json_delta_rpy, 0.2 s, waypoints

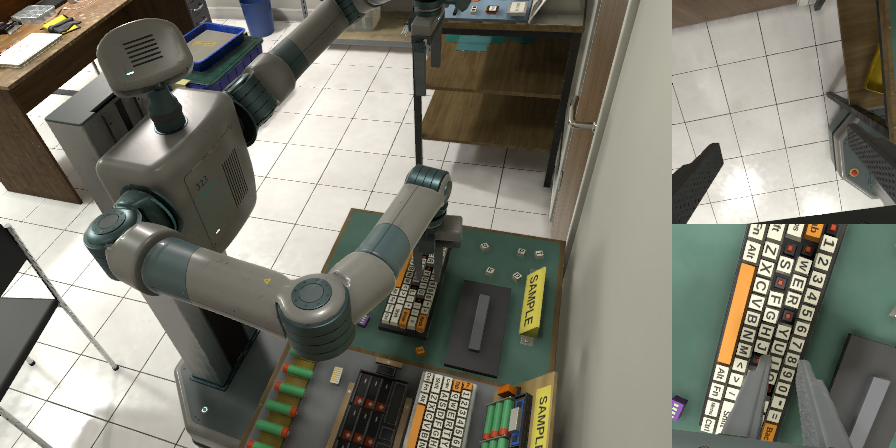R 568 42 69, -1 3 -100, 98 18 -1, 26. L 444 505 268, 0 0 -100, 0 -100 0, 128. Base. Camera 768 -665 972, -35 62 -70, 92 38 -13

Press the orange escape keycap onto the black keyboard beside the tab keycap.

{"right": {"position": {"x": 8.9, "y": -67.0, "z": 0.1}, "rotation": {"roll": 1.3, "pitch": 0.9, "yaw": 8.0}}, "left": {"position": {"x": -0.2, "y": 0.1, "z": -0.1}, "rotation": {"roll": 0.0, "pitch": 0.1, "yaw": 0.0}}, "base": {"forward": 0.0, "left": 0.1, "turn_left": 0.0}}
